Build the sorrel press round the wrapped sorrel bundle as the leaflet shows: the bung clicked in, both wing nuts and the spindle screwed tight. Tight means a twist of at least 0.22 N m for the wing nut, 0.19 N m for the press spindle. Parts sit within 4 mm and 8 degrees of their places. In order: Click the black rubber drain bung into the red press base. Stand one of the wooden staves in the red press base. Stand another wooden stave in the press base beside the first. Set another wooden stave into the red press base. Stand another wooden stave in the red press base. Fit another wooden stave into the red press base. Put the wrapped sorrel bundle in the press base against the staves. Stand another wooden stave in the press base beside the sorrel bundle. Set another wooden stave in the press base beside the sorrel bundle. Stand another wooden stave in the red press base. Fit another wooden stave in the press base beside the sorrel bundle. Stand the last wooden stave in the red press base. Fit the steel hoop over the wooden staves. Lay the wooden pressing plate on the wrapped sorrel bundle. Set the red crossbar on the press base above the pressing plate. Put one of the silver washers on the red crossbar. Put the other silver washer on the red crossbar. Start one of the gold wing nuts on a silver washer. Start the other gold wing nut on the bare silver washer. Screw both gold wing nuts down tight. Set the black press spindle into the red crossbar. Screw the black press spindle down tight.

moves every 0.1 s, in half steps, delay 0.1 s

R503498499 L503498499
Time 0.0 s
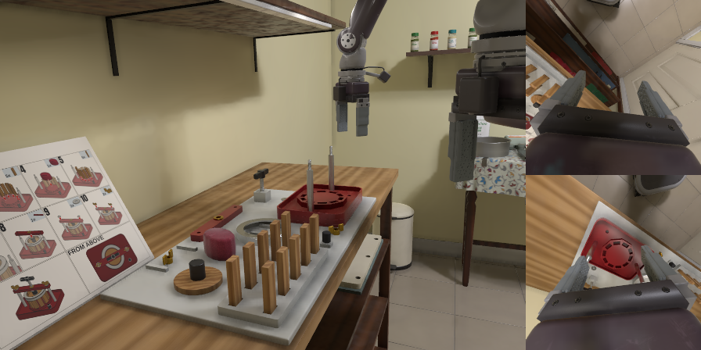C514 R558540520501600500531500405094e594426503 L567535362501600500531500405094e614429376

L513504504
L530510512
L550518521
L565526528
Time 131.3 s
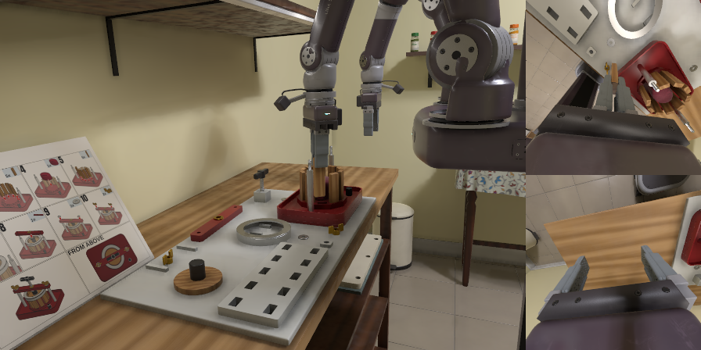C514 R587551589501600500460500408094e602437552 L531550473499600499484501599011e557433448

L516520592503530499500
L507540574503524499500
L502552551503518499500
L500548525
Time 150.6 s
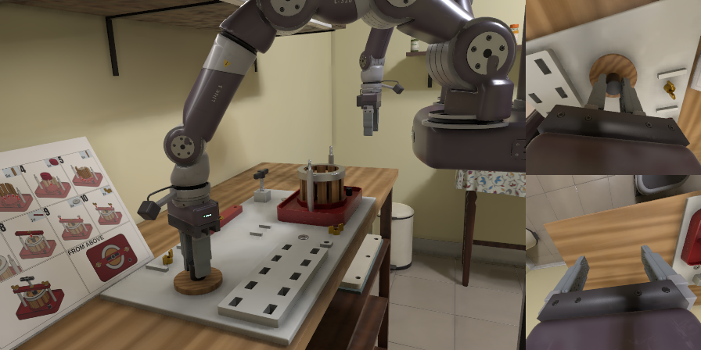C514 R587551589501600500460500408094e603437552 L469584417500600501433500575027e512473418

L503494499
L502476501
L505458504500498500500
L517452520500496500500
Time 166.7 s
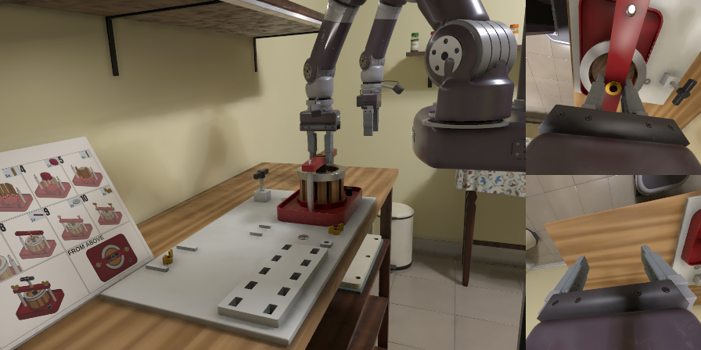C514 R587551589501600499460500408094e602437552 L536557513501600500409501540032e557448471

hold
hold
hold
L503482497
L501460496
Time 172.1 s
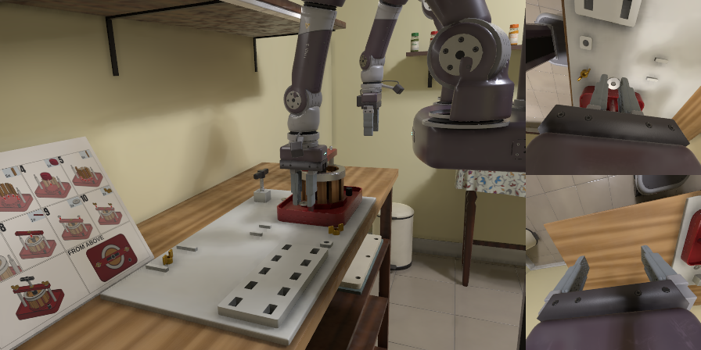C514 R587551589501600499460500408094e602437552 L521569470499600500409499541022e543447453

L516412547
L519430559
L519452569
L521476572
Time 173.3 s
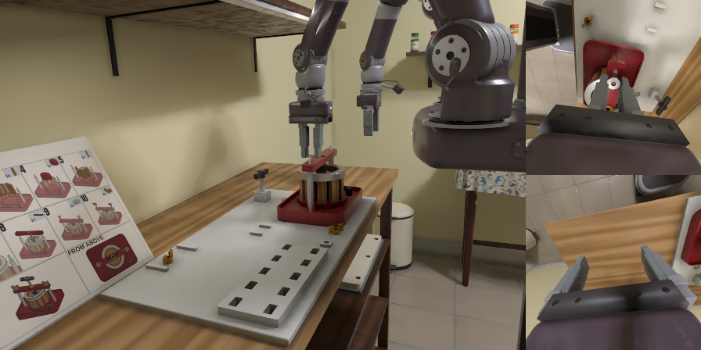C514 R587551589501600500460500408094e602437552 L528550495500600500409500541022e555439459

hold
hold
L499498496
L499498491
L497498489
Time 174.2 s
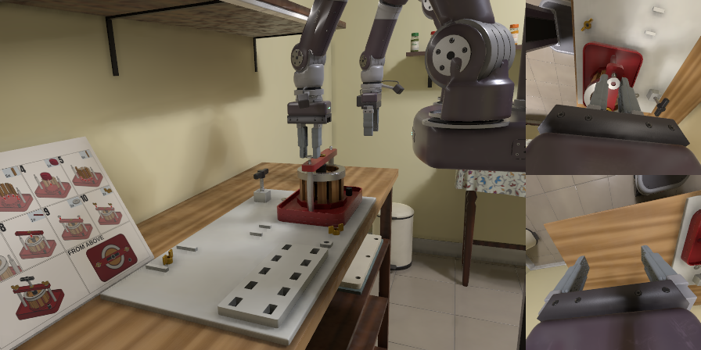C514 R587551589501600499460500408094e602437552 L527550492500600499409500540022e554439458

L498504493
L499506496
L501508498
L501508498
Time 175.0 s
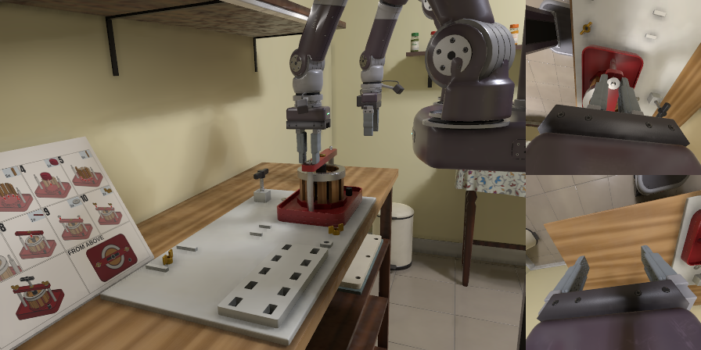C514 R587551589501600499460500408094e602437552 L527553492500600499409500541022e553441459

L501498498
hold
hold
hold
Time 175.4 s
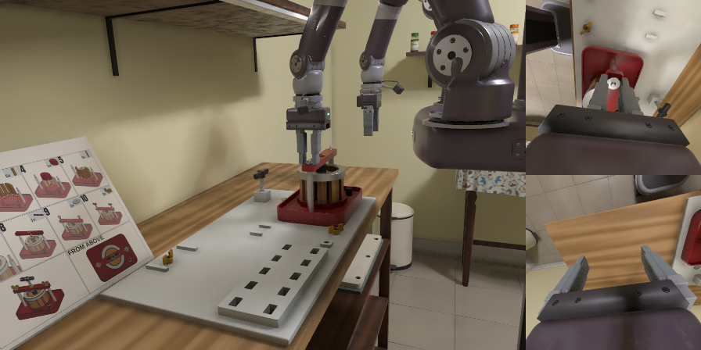C514 R587551589501600499460500408094e602437552 L526553492500600499409501540022e553441459

hold
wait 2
R480504485500494500500
R457512471500488500495 L501498498501500498512
R435518460500484500500
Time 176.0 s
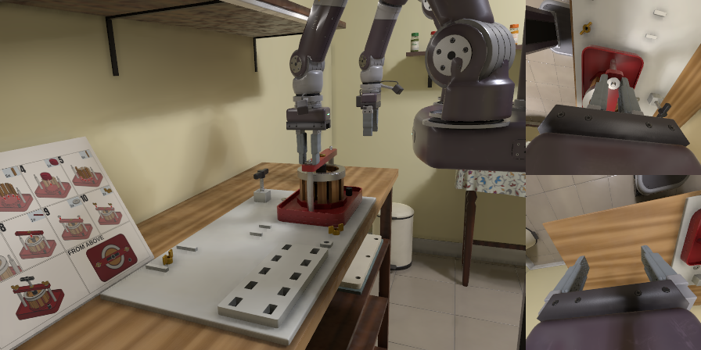C514 R584552587501600499463500407093e599437551 L527553492500600499409501541022e553441459

R419522452501480503488 L501496498
R412526446501476503500 L501478496
R411526443499476502487 L502462494
R412526442499476502500 L496466486
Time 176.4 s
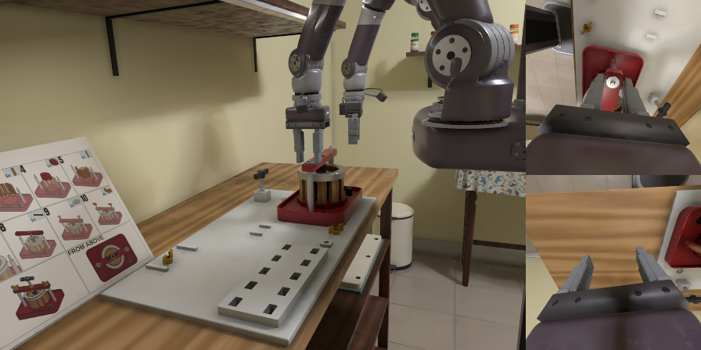C514 R566558577501600500478500402064e587441548 L526550492501600499409501541034e554438457

R412526442499476502487 L486478472
R412526440499476502500 L471488453502500501500
R411526439499476502492 L456496435501500503500
R413526438499476502500 L448502422
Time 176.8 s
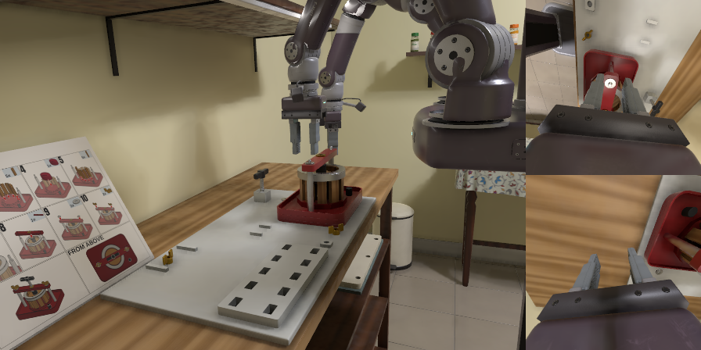C514 R549563567501600500494500400051e577446543 L523546486501600500409501540034e553436453

R416528437499476502500 L444506414
R416530435499476504500 L445506412
R419532433499476504500 L445506412
R423534433499478502500 L443508412
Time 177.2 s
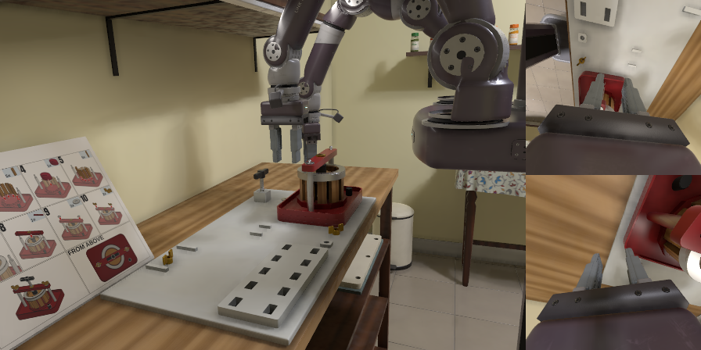C514 R530570553501600500512500401043e564454536 L511547469501600501409500541034e547436444

R429536433499478502500 L444508414
R443540441499482502500 L447506419
R460546455499486504500 L453506426
R479544474 L464502444
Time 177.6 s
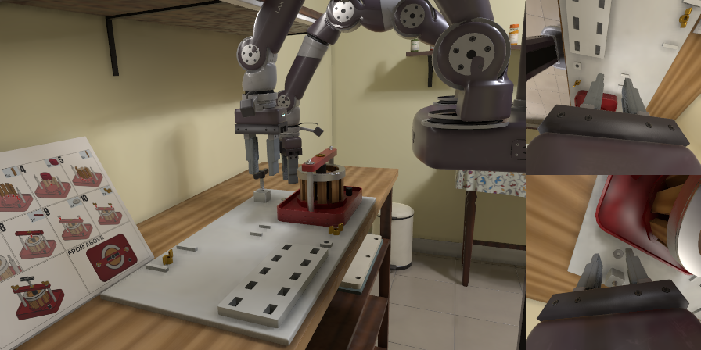C514 R515578540501600500527500404043e554465527 L498549451501600501409501541034e540438436

R493538489499496502500 L476502463
R499522497 L490500480
R500508500 L499500491
R503502499 L501498498
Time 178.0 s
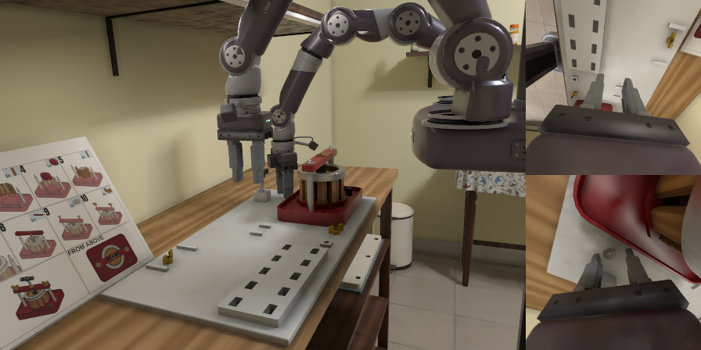C514 R512586536501600500531500405043e551472526 L492550442501600501409500541034e536440431

hold
hold
hold
hold
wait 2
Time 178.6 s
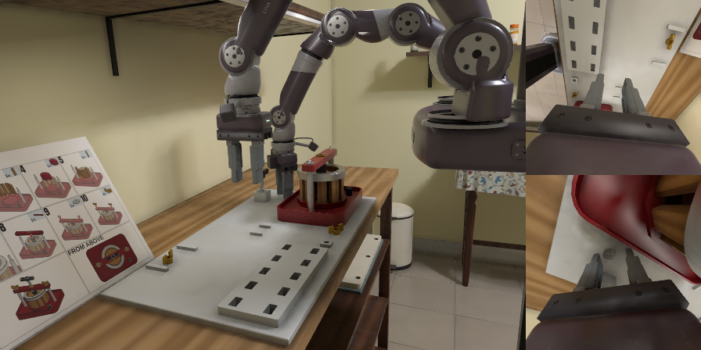C514 R512587536500600500531500405043e551472526 L492550442500600500409500541034e536440431

R504496501 L504498501
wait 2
L502498501
hold
R503500499
R502504501
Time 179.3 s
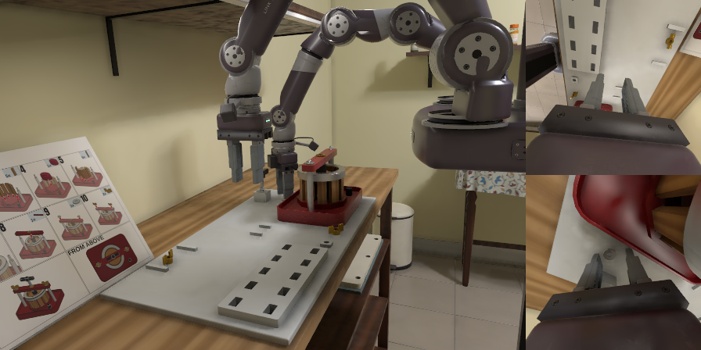C514 R512586536500600500531500405043e551472526 L492550442500600500409500541034e536440431

R501508503
R501508503
R501508503
R499508502
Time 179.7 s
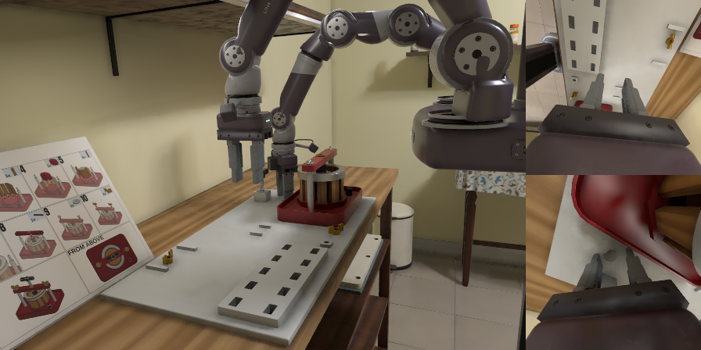C514 R512588536500600500531500405043e550474526 L492550442500600500409500541034e536440431

R499508502
R502508501
R502508501
R502498501
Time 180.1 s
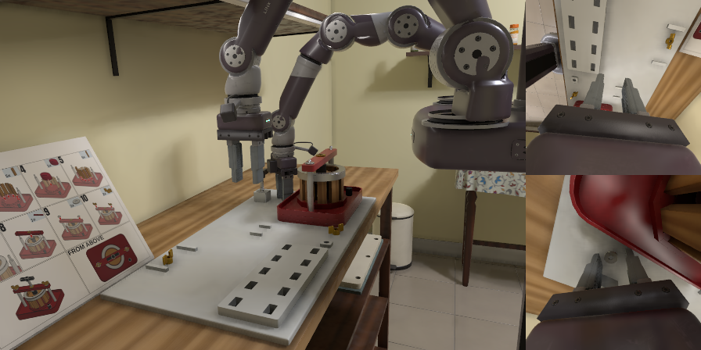C514 R512590537500600500531500405043e550475526 L492550442500600500409500541034e536440431

hold
hold
R503498499
hold
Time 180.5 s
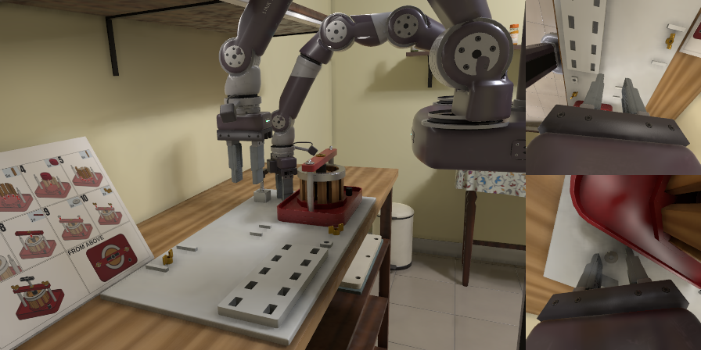C514 R512590537500600500531500405043e550475526 L492550442500600500409500541034e536440431

hold
R502498501500500500460
R502498501500500500460
R503498499500500500462
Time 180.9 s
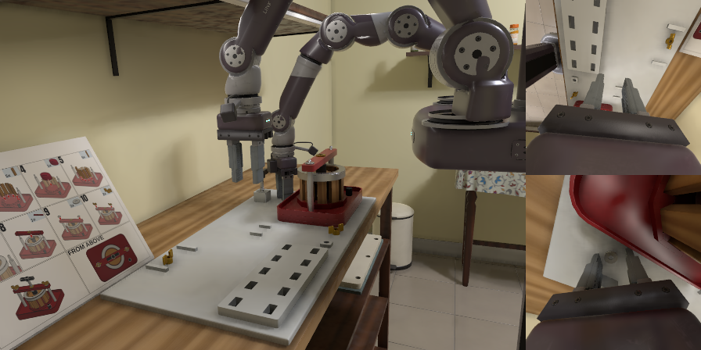C514 R512590537500600500531500405038e550475526 L492550442500600500409500541034e536440431

hold
R502492501
R502472501
R504450499
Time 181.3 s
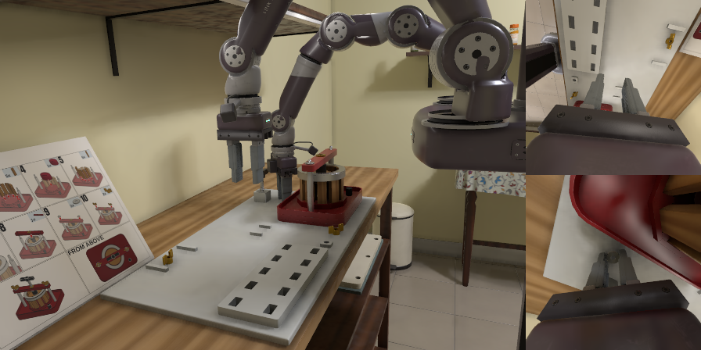C514 R512589537501600500531500405022e550475526 L492550442500600500409500541034e536440431

R511430497
R521420499
R534414499
R543410497
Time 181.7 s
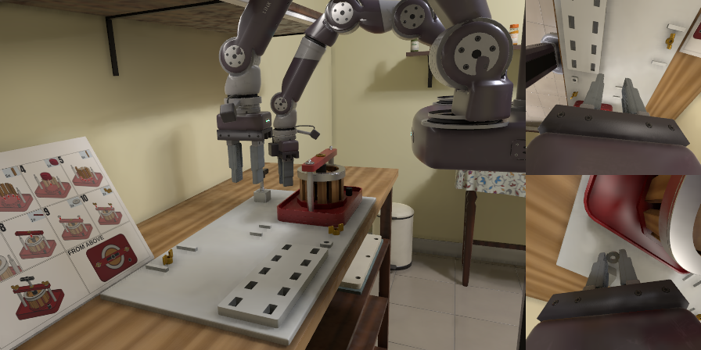C514 R514576536500600500531500405022e555463525 L492550442500600500409500541034e536440431

R549412497
R556416495
R564426496
R571440496
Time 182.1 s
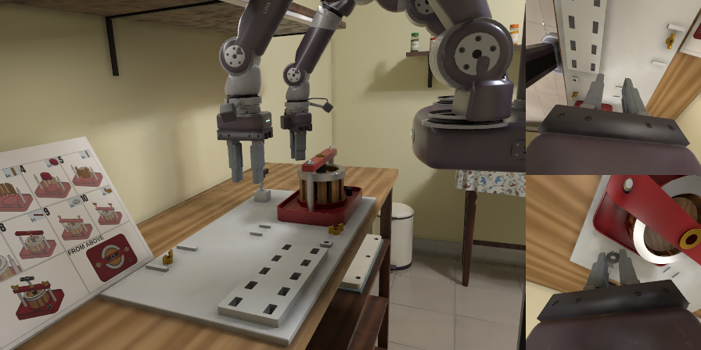C514 R526555535499600500531501405022e570441523 L492550442500600500409500541034e536440431

R571462494
R564480496
R547494497
R528502497
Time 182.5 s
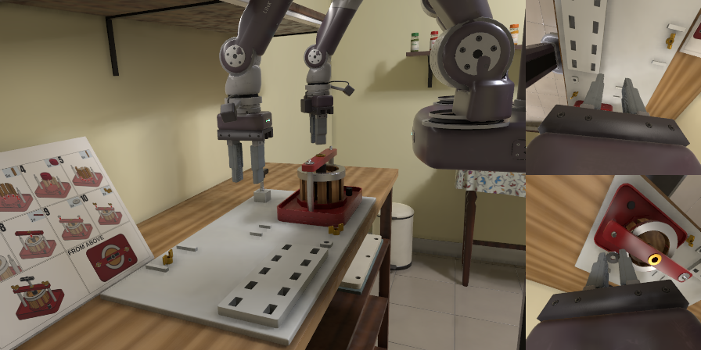C514 R538548534500600500531500405022e578435521 L492550442500600500409500541034e536440431

R513504500
hold
hold
hold
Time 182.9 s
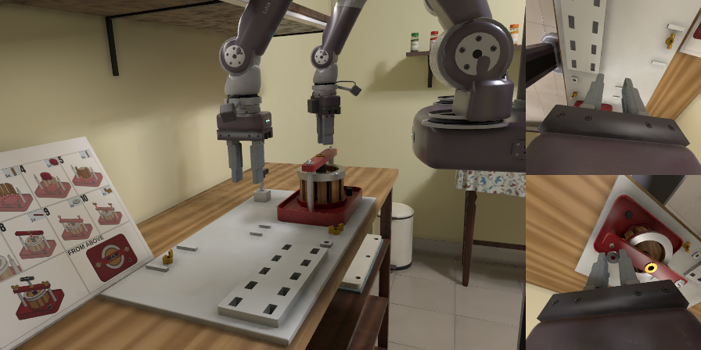C514 R542549534501600500531500405022e579434521 L492550442500600500409500541034e536440431

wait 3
R504500499
R508500501
R512500502
R513500504
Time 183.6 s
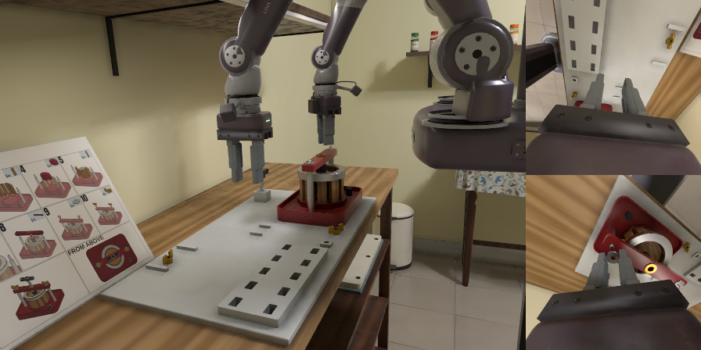C514 R543549534501600500531500405022e580434522 L492550442500600500409500541034e536440431

R511502504
R512502502
R512502502
R508504502
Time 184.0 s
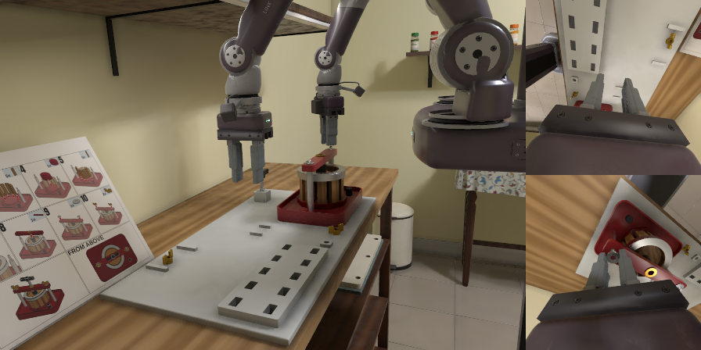C514 R545549535500600500531500405022e580434522 L492550442500600500409500541034e536440431

R502508501
R501508498
R503508499
R502508501
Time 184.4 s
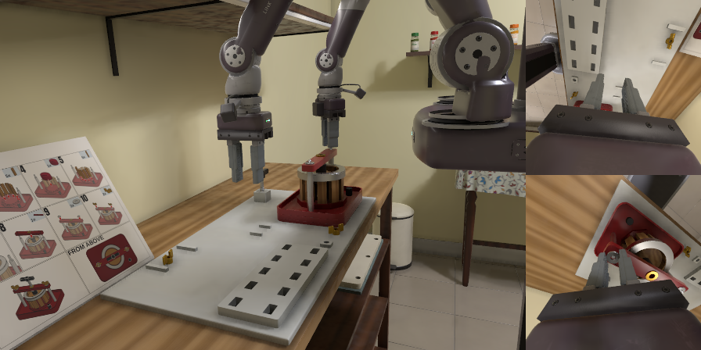C514 R545551535501600500531500405022e580435522 L492550442500600500409500541034e536440431

R502508501
R503508499
R503508499
R503508499
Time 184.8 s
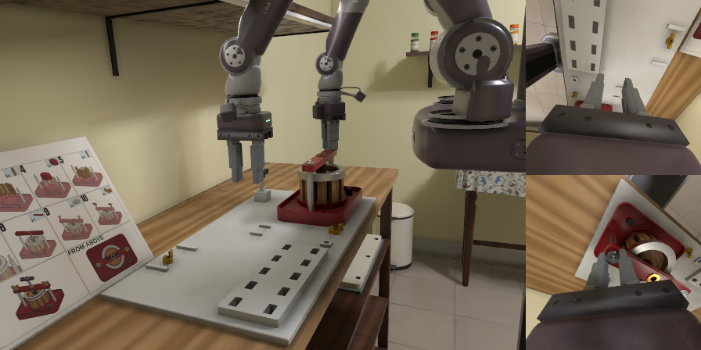C514 R545553535501600500531500405022e578436523 L492550442500600500409500541034e536440431

R503498499
hold
hold
hold
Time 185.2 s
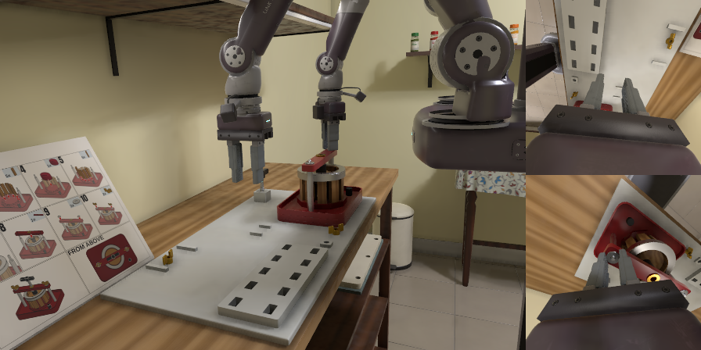C514 R545553535501600500531500405022e578436523 L492550442500600500409500541034e536440431

hold
hold
hold
R502498501500500500511
hold
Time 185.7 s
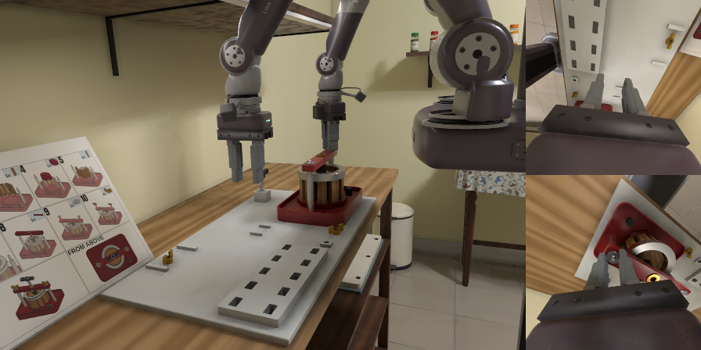C514 R545553535501600500531500405022e578436523 L492550442500600500409500541034e536440431

hold
hold
R503496499
R503480499
R503462499
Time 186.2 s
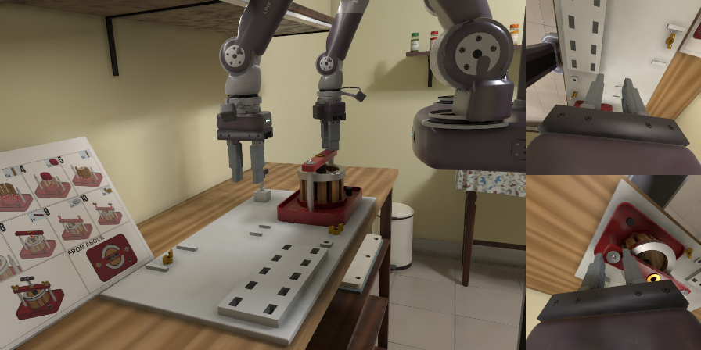C514 R545553535501600500531500405033e579436523 L492550442500600500409500541034e536440431

R502464486
R504478470
R503490446500496500500
R504498423500494500497
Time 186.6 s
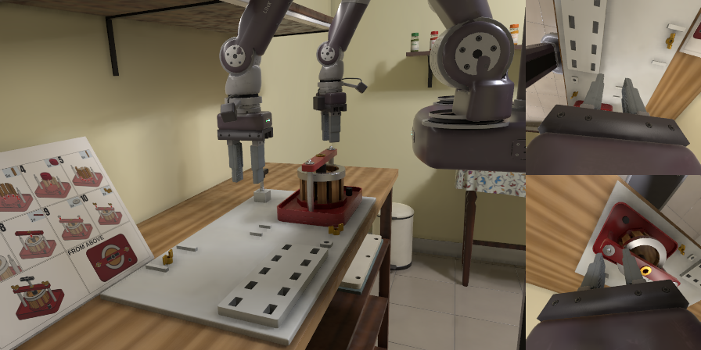C514 R546546532500600500531500405033e583432520 L492550442500600500409500541034e536440431

R503502408
R504506398497496501500
R501508395497494501500
R500512397498494499496
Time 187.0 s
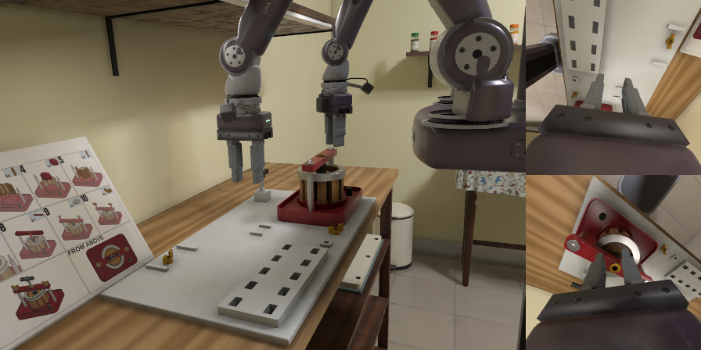C514 R546547513500600501534501406030e583431510 L492550442500600500409500541034e536440431

R499524401496494499500
R497538406496494501500
R496556417
R493570426497496501500
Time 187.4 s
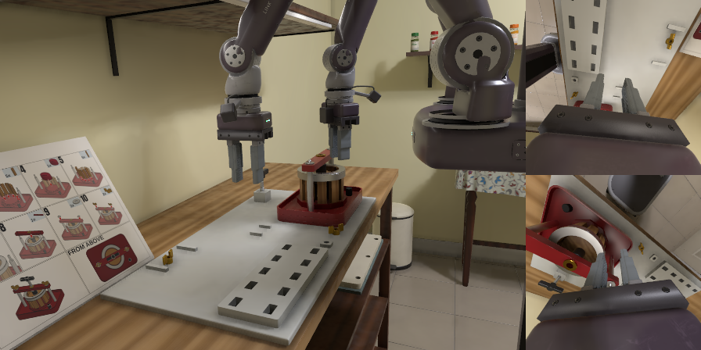C514 R545554490500600501539501408026e576437495 L492550442500600500409500541034e536440431

R490578434497496501500
R489578437497496501500
R487576443497496501500
R485570451
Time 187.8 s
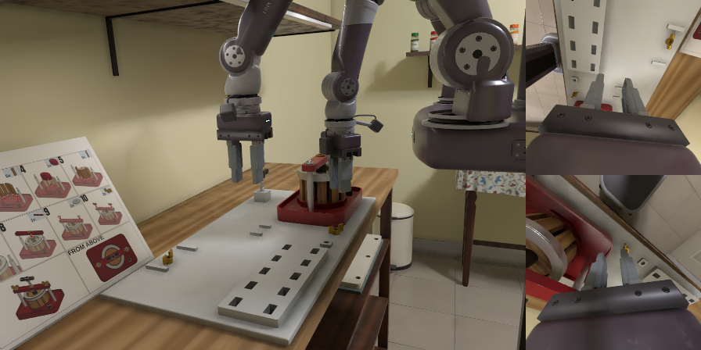C514 R542569477500600501541501409026e569447486 L492550442500600500409500541034e536440431

R488554465497498501500
R492536479
R497520491
R501508498
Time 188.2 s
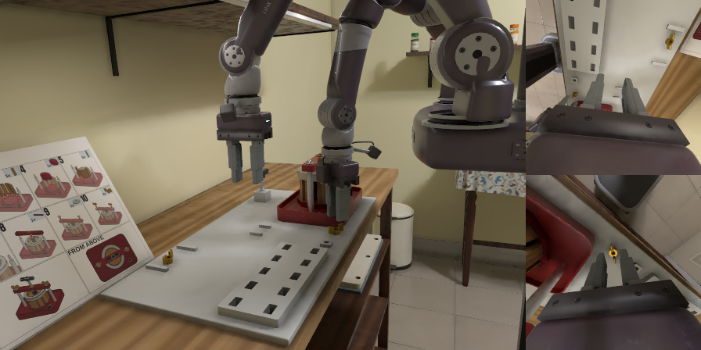C514 R539581468501600501543500410026e563460479 L492550442500600500409500541034e536440431

hold
R502500501
hold
hold
hold
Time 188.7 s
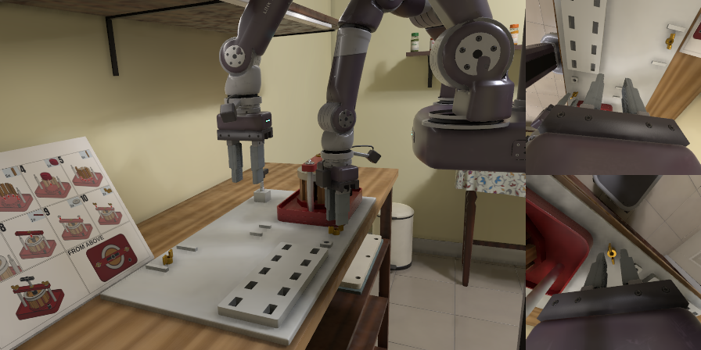C514 R539582468500600500543500410026e562460479 L492550442500600500409500541034e536440431

R501500503500498500486
R499504504
R498506506500498500500
R501508504
R501508503
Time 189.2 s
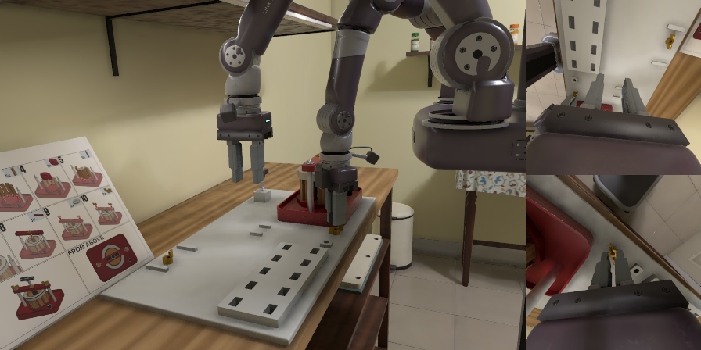C514 R538583469500600500544500410012e562461479 L492550442500600500409500541034e536440431

R502508501
R504508501
R504510501
R502510501
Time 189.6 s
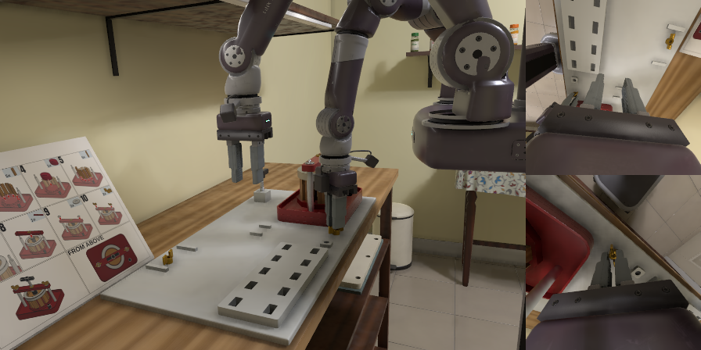C514 R538585469500600500544500410012e561463479 L492550442500600500409500541034e536440431

R502508501
R502506501
R502498501
hold
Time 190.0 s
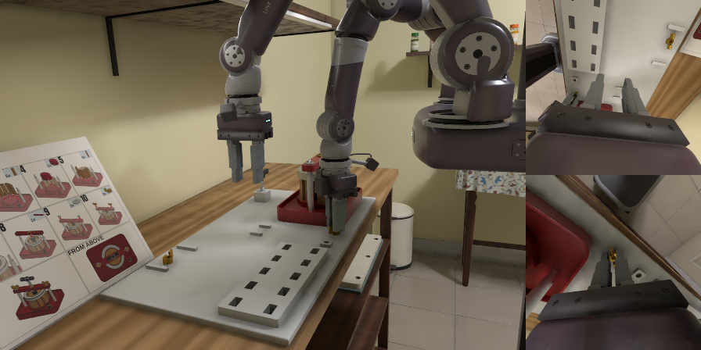C514 R538587469500600500544500410012e560464479 L492550442500600500409500541034e536440431

hold
hold
hold
hold
hold
